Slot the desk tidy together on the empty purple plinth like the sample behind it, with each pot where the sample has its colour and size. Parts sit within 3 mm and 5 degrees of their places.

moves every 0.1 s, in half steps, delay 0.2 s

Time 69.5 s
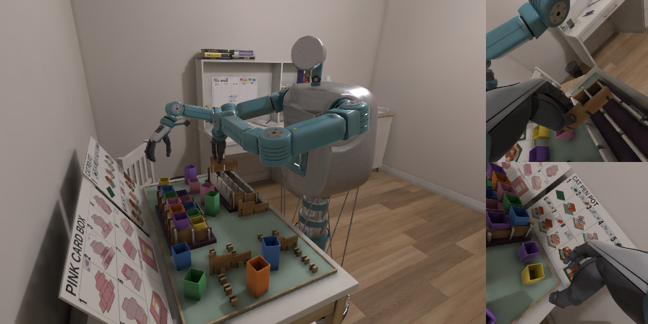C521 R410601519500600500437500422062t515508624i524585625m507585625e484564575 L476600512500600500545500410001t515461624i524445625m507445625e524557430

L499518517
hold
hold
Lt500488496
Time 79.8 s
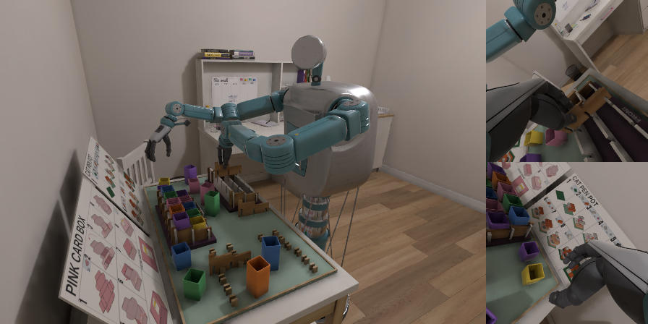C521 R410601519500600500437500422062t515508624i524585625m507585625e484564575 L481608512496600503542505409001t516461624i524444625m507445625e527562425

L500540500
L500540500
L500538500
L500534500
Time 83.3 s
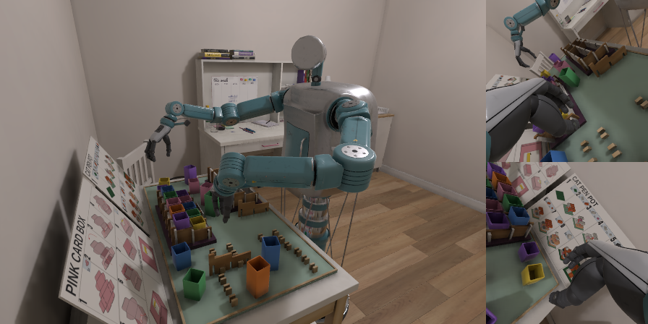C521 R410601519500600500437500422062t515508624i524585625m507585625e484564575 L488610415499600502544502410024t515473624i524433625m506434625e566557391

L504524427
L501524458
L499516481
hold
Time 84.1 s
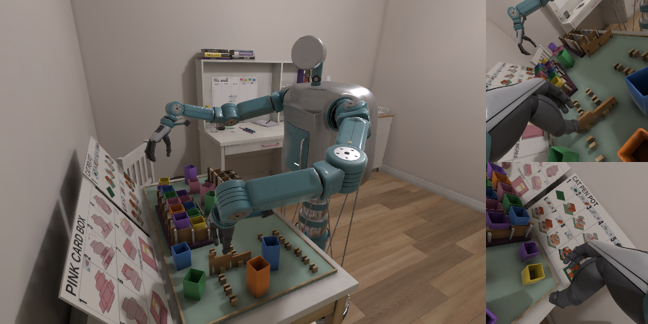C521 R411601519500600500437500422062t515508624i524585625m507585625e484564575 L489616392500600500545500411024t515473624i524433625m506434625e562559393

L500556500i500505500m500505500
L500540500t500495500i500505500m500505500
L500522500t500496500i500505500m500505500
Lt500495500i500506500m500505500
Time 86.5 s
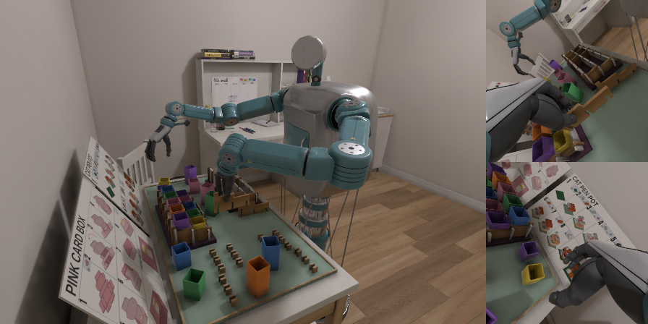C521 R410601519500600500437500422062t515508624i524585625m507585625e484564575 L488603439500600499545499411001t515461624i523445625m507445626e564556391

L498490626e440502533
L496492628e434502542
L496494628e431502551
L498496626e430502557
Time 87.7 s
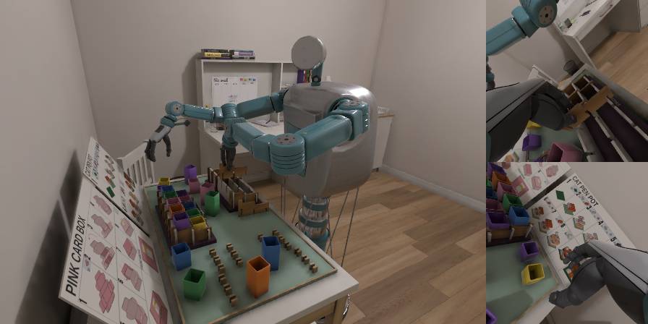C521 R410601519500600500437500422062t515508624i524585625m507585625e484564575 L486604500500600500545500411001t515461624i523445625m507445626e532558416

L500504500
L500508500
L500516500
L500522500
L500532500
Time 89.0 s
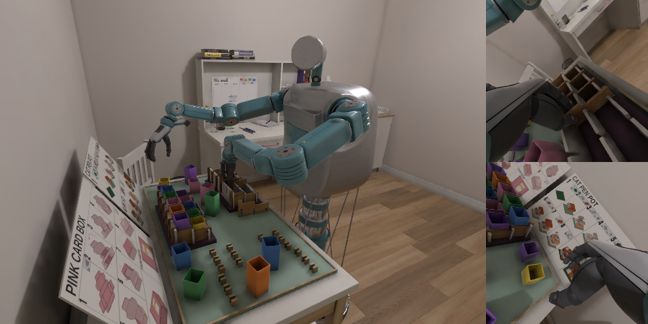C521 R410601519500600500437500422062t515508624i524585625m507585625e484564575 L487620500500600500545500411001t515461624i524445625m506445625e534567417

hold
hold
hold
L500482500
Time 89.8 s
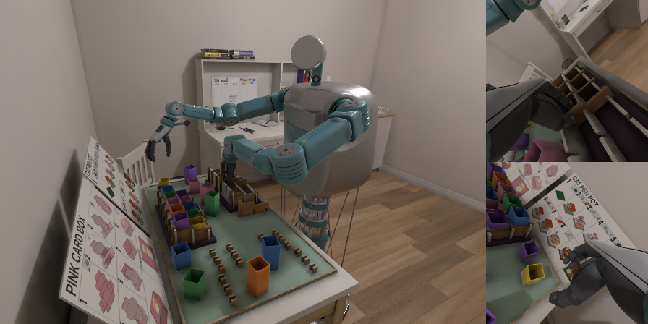C521 R410601519500600500437500422062t515508624i524585625m507585625e484564575 L486618500500600500545500411001t515461624i524445625m506445625e534566417

L500444500
L500448500
L500456500
L500472500
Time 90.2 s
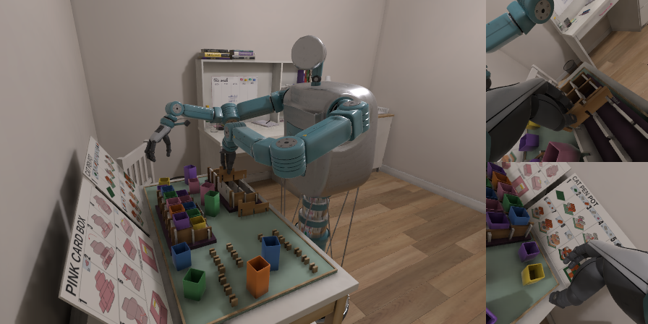C521 R410601519500600500437500422062t515508624i524585625m507585625e484564575 L486606500500600500545500411001t515461624i524445625m506446625e533561416

hold
hold
hold
L500514500503504498500
L500526500505506497500
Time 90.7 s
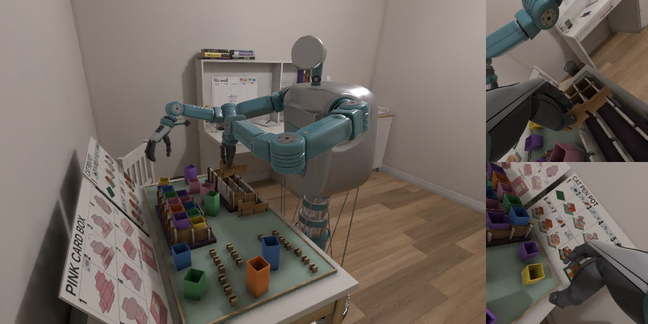C521 R410601519500600500437500422062t515508624i524585625m507585625e484564575 L487602500500600500545500411001t515461624i524445625m506446625e532558416

L499530498505504497500
L499528498e503510498
L500532500
L500536500
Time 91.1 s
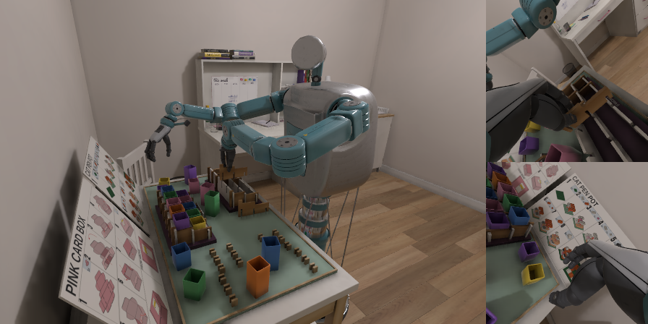C521 R410601519500600500437500422062t515508624i524585625m507585625e484564575 L486606500502600502543501410001t515461624i524445625m506446625e533561416

L500538500
L500540500
L500540500
L500538500
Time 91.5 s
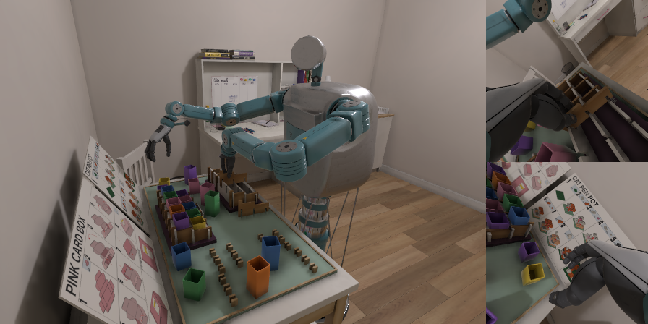C521 R410601519500600500437500422062t515508624i524585625m507585625e484564575 L486613500502600503543502410001t515461624i524445625m506446625e534564416

L500534500
L500528500
hold
L502504499
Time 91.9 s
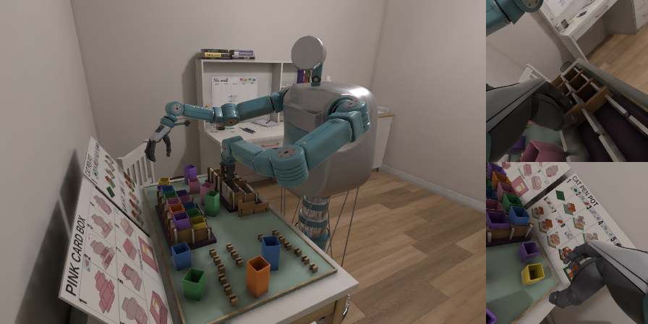C521 R410601519500600500437500422062t515508624i524585625m507585625e484564575 L486621500502600503542502409001t515461624i524445625m506446625e535568417

hold
L500500500
Lm500506498
R503504491500504500500 Lt501493498i499503499m500503499
R508512473500514500500 L500502500t499500500i500501500m500501500
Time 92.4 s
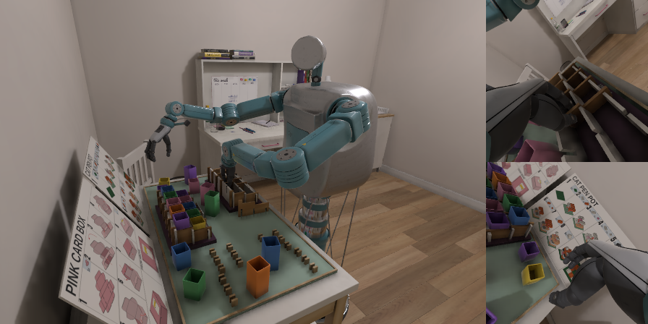C521 R410601519500600500437500422062t515508624i524585625m507585625e484564575 L487623500502600503543502410001t515461624i524445626m506446625e535569417

R516524446500526500500 Lt500501500i500499500m500499500
R525536418500540500500 Lt500501500i500498500m500498500
R530546401500548500500 L500494500t500501500i500497500m500497500
R530556398500550500500 L500480500t500502500i500497500
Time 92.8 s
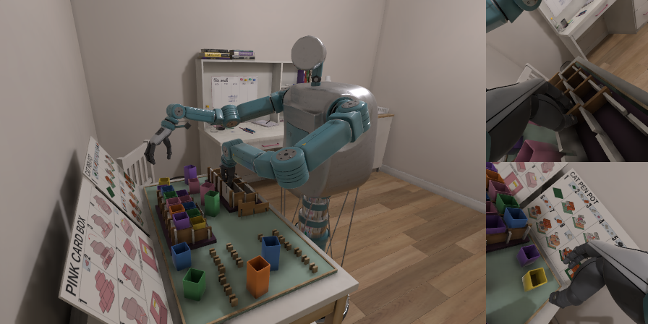C521 R412603514500600500430500429062t515508624i524585625m507585625e485566573 L486623500502600503543502410004t515463625i524444626m506445626e535569417

R524556417498542501500 L501458497t500508500i500492500m500492500
R516550448499526503500 L504436495t500509500i500491500m500491500
R507536478500512500500 L517436472498502501500e512460468
R501518494500504500500 L539460433498504501500i500497500e545468438
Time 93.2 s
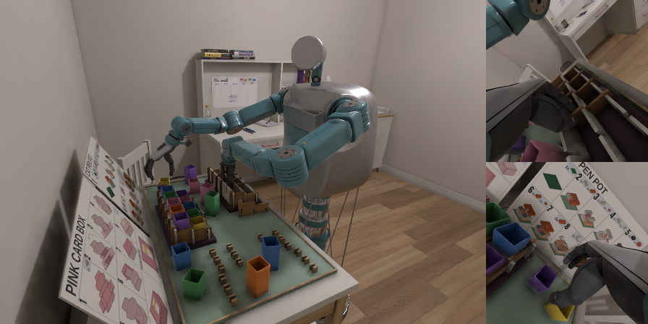C521 R418614494501600500410501456062t515508624i524585625m507585625e489571558 L487619499502600503543502410011t515466625i524440626m506440626e535567417

L559484401498506501500e575480418
R502500499 L565498389498506501500e591486417
L563506393498506501500
L559514401497506499500
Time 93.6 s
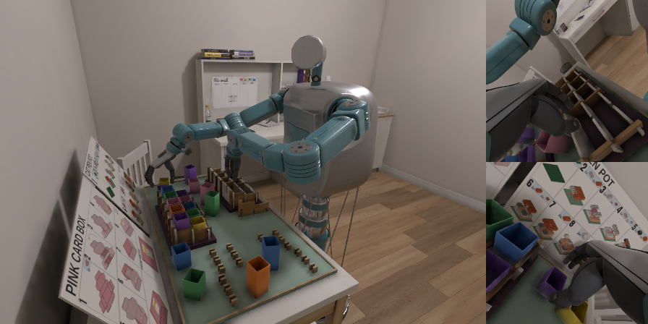C521 R419619491500600500408500461062t515508624i524585625m507585625e491572554 L494610487501600502540501409024t515473624i524433626m506433626e543561405

L547524423
L530530451
L513528477499502498500
hold
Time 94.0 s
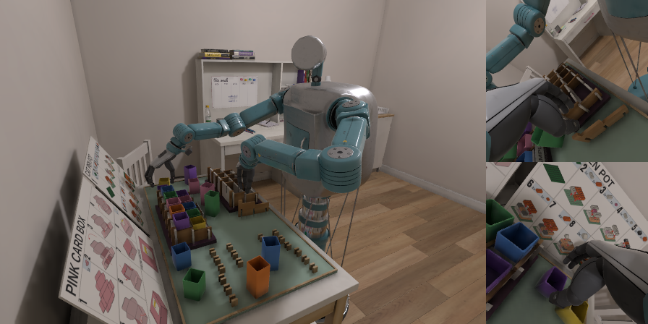C521 R419619491500600500408500461062t515508624i524585625m507585625e490572555 L506612467500600500537501407025t515473624i524433626m506433626e562559393

L501504497
L500500500
hold
hold
hold
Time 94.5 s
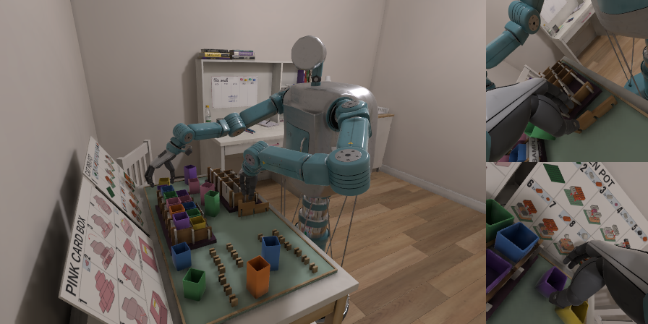C521 R419619491500600500408500461062t515508624i524585625m507585625e490572555 L507616464500600500536500407025t515473624i524433626m506433626e565560391

L500526500t500494500i500506500m500506500
L500550500
L501554502t500494500i500507500m500506500
L500540500t500495500i500507500m500506500
L500522500t500495500i500507500m500506500
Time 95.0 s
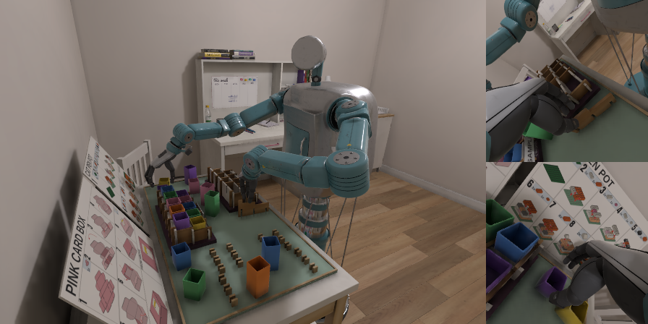C521 R419619491500600500408500461062t515508624i524585625m507585625e490572555 L507621464501600500536500407016t515469625i524437626m506438626e565562392

Lt500495500i500507500m500506500
Lt500495500i500506500m500506500
Lt500497499i499503499m500502499
Lt501492497i498504498m499503498
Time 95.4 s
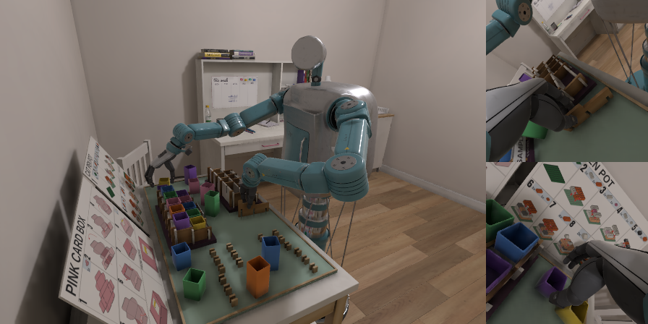C521 R419619491500600500408500461062t515508624i524585625m507585625e490572555 L507626464500600500536500407004t515464625i524445626m507445626e565565393

Lt501486495i498506497m499504497
Lm499505497
L500496500t501486495i499508497m500507497
L500480500
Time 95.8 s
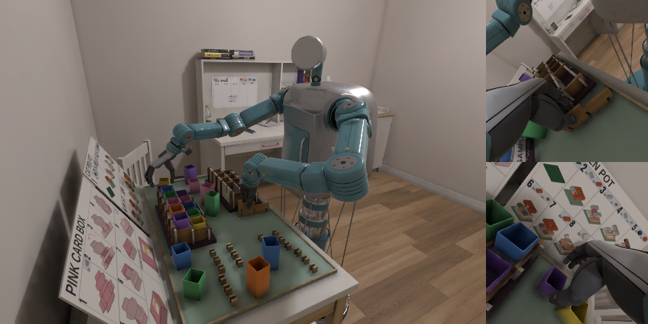C521 R419619491500600500408500461062t515508624i524585625m507585625e490572555 L507626464500600500536500407002t515463624i524446626m506446626e565565393

L498456501i498508497
L497428507e494466492
L491410516500498500500e483460497
L472408545500494500500e451466513
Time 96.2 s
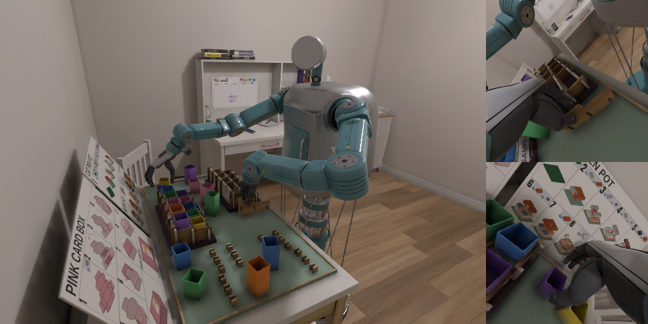C521 R419619491500600500408500461062t515508624i524585625m507585625e490572555 L507622464500600500536500407001t515462624i525447626m507446626e565563392

L454420574500492500500
L441446595500490500500
L439474596500490500500
L459504571501492502500
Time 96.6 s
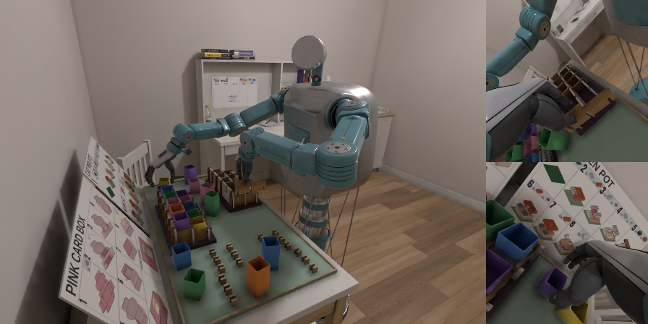C521 R419619491500600500408500461062t515508624i524585625m507585625e491572555 L502604473500600500540500408001t515462624i524446626m507446626e555556395

L478524539
L492522513501498502500
L498510504
hold
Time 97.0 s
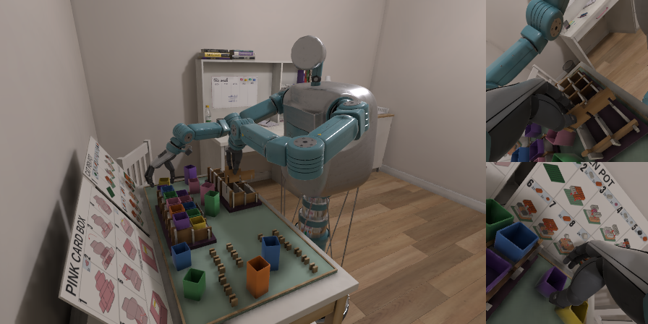C521 R419619491500600500408500461062t515508624i524585625m507585625e490572555 L493603488500600500545500411001t515462624i524446626m507446626e541557405

hold
hold
L500504500505496504500
L500506500510492508500t502487495m499507496
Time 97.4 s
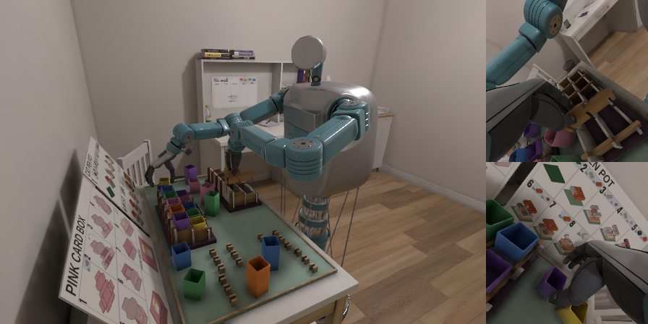C521 R419619491500600500408500461062t515508624i524585625m507585625e490572555 L493604488500600500545500411001t515462624i524446626m507446626e541558406

L502506499509492506500
L502506499
L500510500
L498520501
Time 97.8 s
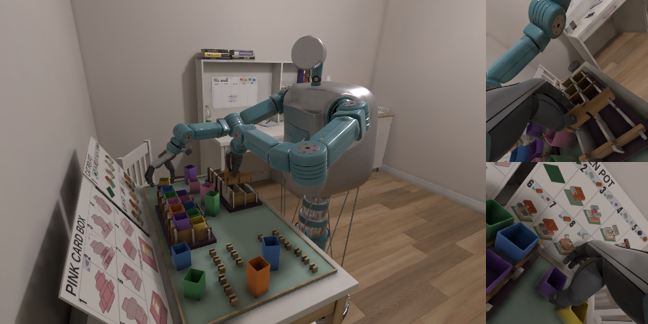C521 R419619491500600500408500461062t515508624i524585625m507585625e490572555 L493605488496600505549506413001t515462624i524447626m506446625e544560404

L500530500
L500538500
L500540500e504512502
L500540500
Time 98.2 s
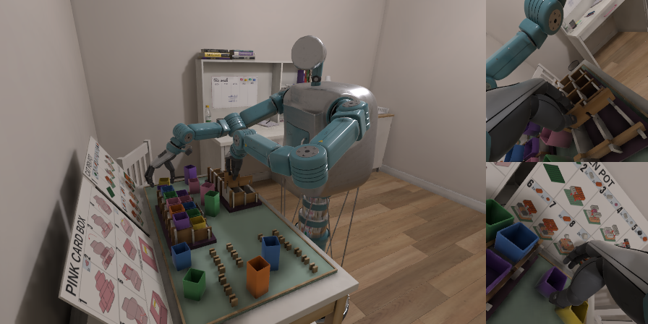C521 R419619491500600500408500461062t515508624i524585625m507585625e490572555 L492610488496600505549506413001t515462624i524447626m506446625e545562404

L500538500
L500538500
L500534500
L500528500
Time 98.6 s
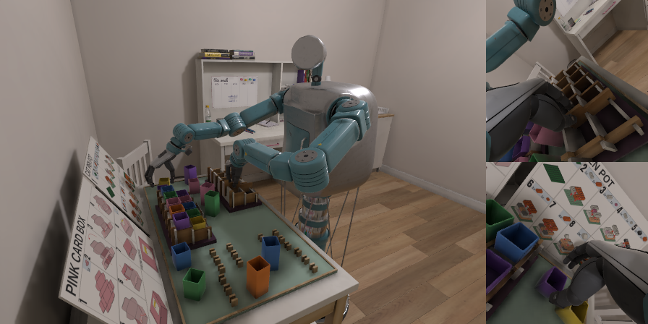C521 R419619491500600500408500461062t515508624i524585625m507585625e491572555 L492618488496600505549506413001t515462624i524447626m506446625e545566405

L500516500
hold
hold
R500512500t500504500i500496500m500497500 L500502500t502490497i499506498m500505498
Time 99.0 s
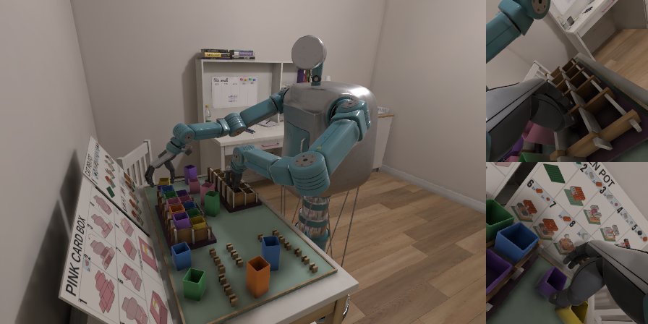C521 R419619491500600500408500461062t515508624i524585625m507585625e491572554 L492623488496600505549506413001t515462624i524447626m506446625e546568406

R501522497t500506500i500494500m500495500 Lt501497499i500502499m500502499
R501524497m500495500 Lt500501500i500499500m500499500
R500518500t500505500i500495500m500495500 L500500500t500501500i499498500
R501512502t500504500i500495500m500495500 L500486500t500501500i500498500m500498500
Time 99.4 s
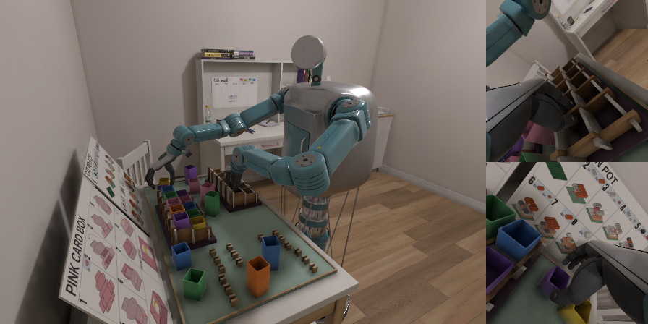C521 R419622491500600500408500461054t515512624i524581625m507582625e491572554 L492623488496600505549506413002t515463624i525446626m507446625e546568406

R500504500t500504500i500495500m500495500 L500468500t500502500i500498500m500497500
Rt500504500i500495500m500495500 L498440497t500506500i500493500m500493500
Rt500504500i500495500m500495500 L496422486500494500500t500511500i500487500m500489500
Rt500499500i500495500m500495500 L480434446500472500500t500515500i500484500m500485500
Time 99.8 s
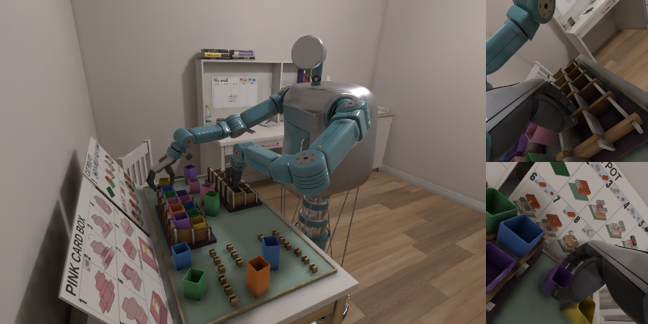C521 R419624491500600500408500461044t515517624i524575625m506576625e492573553 L492619488496600505549506413007t515466624i524444626m507443625e546567406

Rt500501500i499500500m500499500 L465458405499450498500t500517500i500484500m500484500
Rt500507499i499499500m500499499 L456478380498438497500t500518500i500483500m500483500e547474459
R500496500t501511499m500499499 L455488376498436497500i500487500m500487500
R498480501t501509499i500497499m500497499 L454494377499436498500t500506500
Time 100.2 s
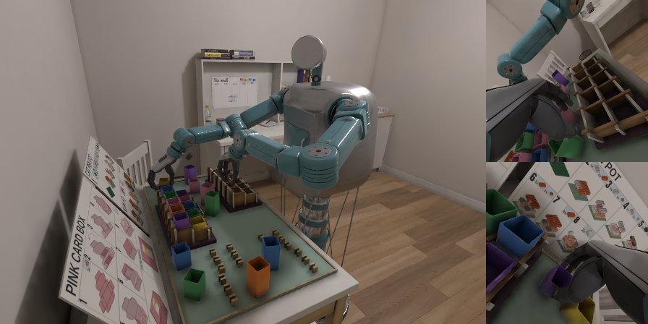C521 R419624491500600500408500461042t515516624i524573625m507573626e492573553 L487607475495600503569506427043t515483624i524425626m507424626e550561400

R501458502500498500500i500495499m500495499 L455496379499436498500
R505434504500492500500t500507499 L455496376499436498500
R513422508500482500500 L455498376499436498500
R526436517500464500500t500508499 L454502377499436498500
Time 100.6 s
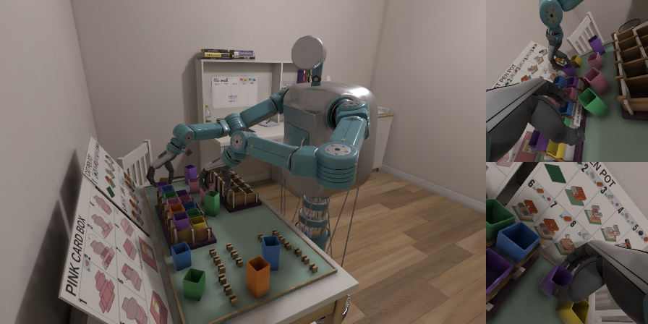C521 R419618491500600500409500460039t516519624i524573625m507573625e491572554 L478605448496600501594504466062t515492624i524415626m507414625e558558394

R537460526499448498500 L455506379501436497500e492494503
R542478530501440497500 L453512380501436497500e483496507
R543484529502438499500 L453518380499436498500e475502512
R543488529500438500500 L458536386499440498500e469512518
